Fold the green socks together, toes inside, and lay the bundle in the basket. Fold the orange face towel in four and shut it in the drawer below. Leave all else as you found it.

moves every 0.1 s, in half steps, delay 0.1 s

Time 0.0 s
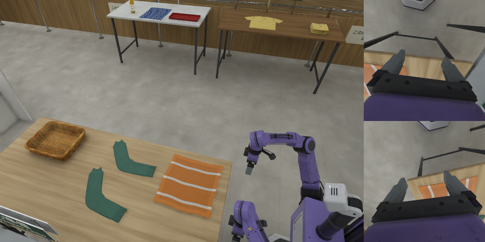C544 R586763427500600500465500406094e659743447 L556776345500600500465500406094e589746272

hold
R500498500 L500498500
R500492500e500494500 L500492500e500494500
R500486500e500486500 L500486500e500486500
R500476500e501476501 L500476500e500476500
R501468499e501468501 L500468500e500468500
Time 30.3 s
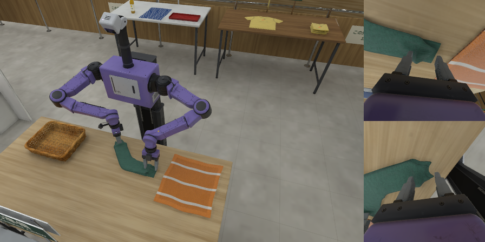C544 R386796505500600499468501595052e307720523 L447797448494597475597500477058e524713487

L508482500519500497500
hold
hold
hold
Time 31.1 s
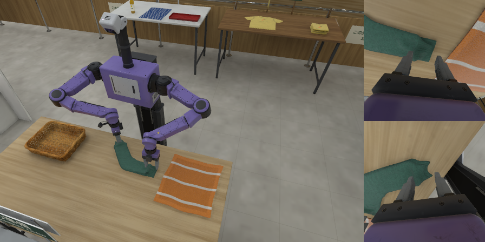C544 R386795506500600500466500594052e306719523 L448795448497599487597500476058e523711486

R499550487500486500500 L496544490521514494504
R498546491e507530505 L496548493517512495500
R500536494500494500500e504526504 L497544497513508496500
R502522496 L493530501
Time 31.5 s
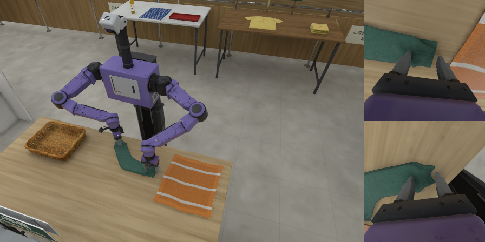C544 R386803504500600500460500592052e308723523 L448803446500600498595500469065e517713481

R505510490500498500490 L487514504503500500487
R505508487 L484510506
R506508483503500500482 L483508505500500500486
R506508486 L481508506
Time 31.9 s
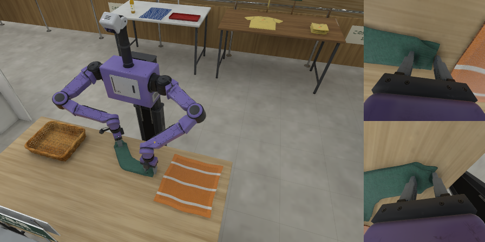C544 R387804502500600499459501591032e309725523 L445804447499600500595501468040e515714478

R506508486501500501490 L481508506500500497490
R505508485 L481508506500500497490
R505508485501500501490 L483508505500500497490
R505506487503500500490 L487506504500500500490e494508497
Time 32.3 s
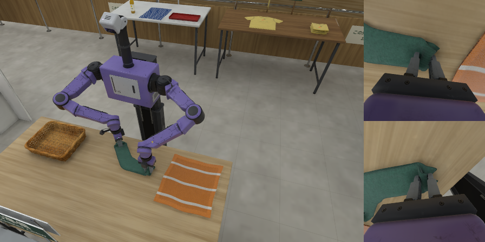C544 R388804500500600499459501591011e310725521 L442804448499600500595501468019e513714477

R502504493503502500495 L493506501500500500491
R500506494500502500495 L497506500500500500491
R499506499500500500500 L500506500500500497495
L500506500499500499495
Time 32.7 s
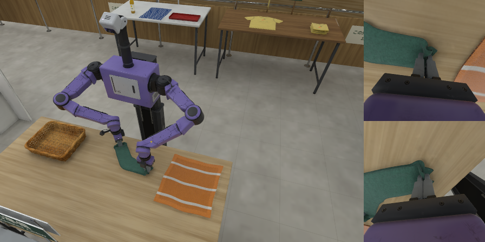C544 R388804499500600500459500591005e311725521 L441804448499600500595501468007e512715476

hold
R499506499500500500490
hold
hold
hold
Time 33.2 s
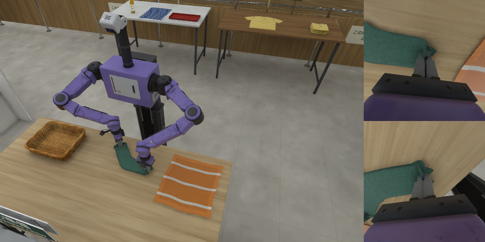C544 R388804499500600499459501591004e311725521 L441804448500600499595500467007e512715476

R500502497501500501500
R502482493506496503500e505492493
R506458486510492505500e515478484
R515436472514490506500e528464471 L503506500
R527430459514488506500e543458464
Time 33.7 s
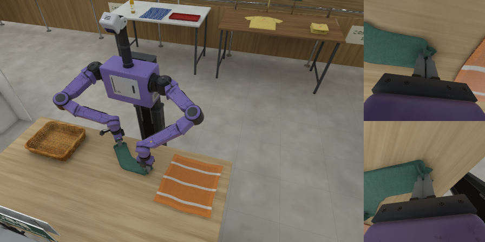C544 R388802498499600502457498590004e312723520 L441804448500600499595500467007e512715476

R538438446514488509500e557462459
R545448437512486508500e568470459
R548466431512488508500e582482460
R550480424512488508500e588494466
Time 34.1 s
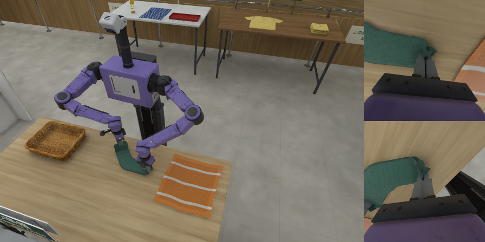C544 R394791490494599510451489587004e320717513 L441804448500600500595500467007e512715476

R550500424512488508500e599506469
R549514426512486508500e601518478
R545536431511486509500e608528485
R538552441511486509500e611540493
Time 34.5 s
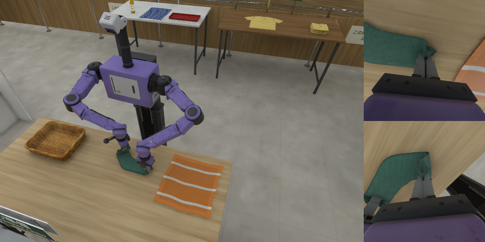C544 R402789477489598517446479581004e337717507 L441804448500600500595500467007e512715476

R529564457511486509500e599544504
R518562472508488509500e580540511
R509544486
R505524490500496503514
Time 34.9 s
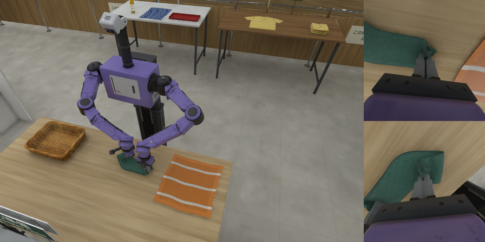C544 R407798469482596524441470575004e355724507 L441804448500600500595500467007e512715476

R509510486493498495500
R517504477488500490514
R525502469482500484500
R530502464479500484500
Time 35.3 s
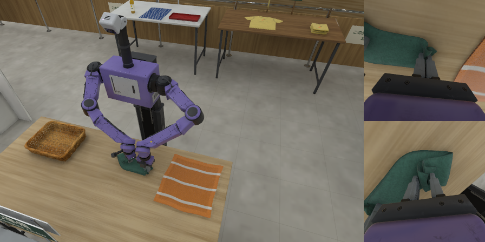C544 R409801466483596521439473575030e357725507 L441804448500600500595500467007e512715476

R530498462481500485500
R530494462482500486500
R518484472486506488500e490498498
R505476485489512491505e475496496
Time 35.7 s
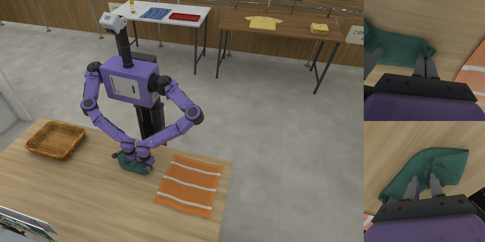C544 R414801460492599510437487577030e357725507 L441804448500600500595500467007e512715476

R495464494490520493500
R486458497490524493515
R486456497492526494500
R486460497493524495500
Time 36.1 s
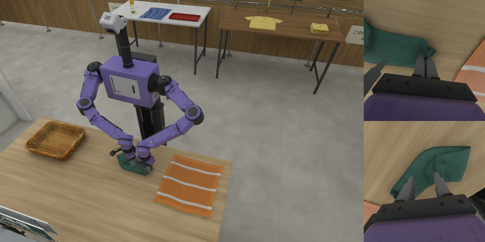C544 R414796458497600503445496583050e351723506 L441804448500600500595500468007e512715476

R493474498496516496500
hold
hold
hold
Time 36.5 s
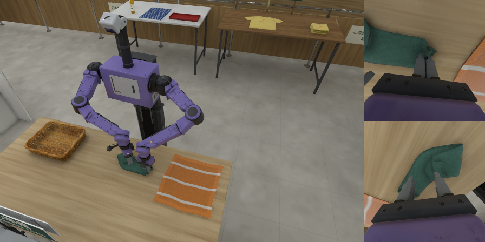C544 R412790458500600500454500589050e346719506 L441804448500600499595500467007e512715476

hold
hold
R474498505500514500500
R450494511500528500504e447490505 L500502500501500499500
R429490514500540500500e429486508 L497482503500506494500
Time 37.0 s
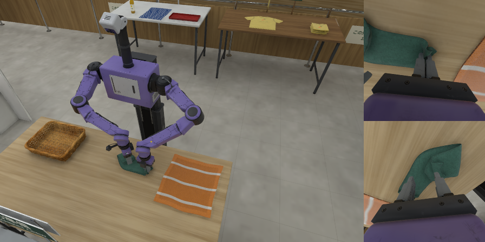C544 R410790458500600500458500591050e345719506 L441804448500600500595500467007e512715476

R420488516500546500505e424484512 L490456507496512490500
R419488518501548501500 L478432512493518487500
R417486519501548501505 L468422518492520486500
R416488520501548501500 L456424526494520484500
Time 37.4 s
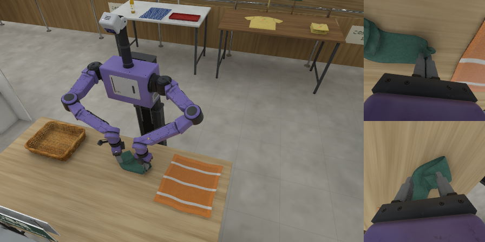C544 R397788461500600500484500599064e331716508 L439797449505600497592494461007e511712475

R414488519500548500504e428480528 L445432532494520484500e451476464
R416488518501548499500e429482532 L435444535494520484500e438480459
R416488518501548499505e433484534 L429454538492520486500
R417488519501548501500e438478536 L425464542492520486500
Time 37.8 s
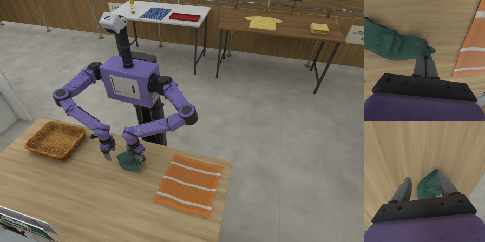C544 R382786465500600499513500599073e319711513 L429785455513599492586485451007e504708470

R416488520501548501505e439480540 L423476543492520486500
R417488519501546501500 L420490546493520487500
R416488518500546500505 L422504545491520487500e391494473
R416490518500548500500 L422520545491522487500e391508478
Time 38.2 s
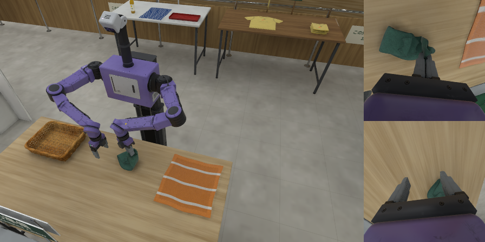C544 R368784468500600500540500591083e308708520 L416781463520597485578475442007e487704464

R417488519500548500504 L427534542488524487500
R419486518500548500500 L436548537488524487500
R421488518501544501505 L449564530488524487500
R431490517503540500500 L464568520488522490500e426542505
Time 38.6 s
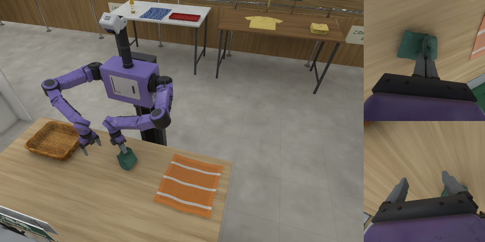C544 R354782472500600499565500576092e298705529 L404788470525594475567465434007e467706461

R446492512503532500500 L477564513490520493500e447544508
R469496507500520500500 L488544508493512495500e469536507
R486498502 L493522507497506500511e487518504
L490506512507502507500
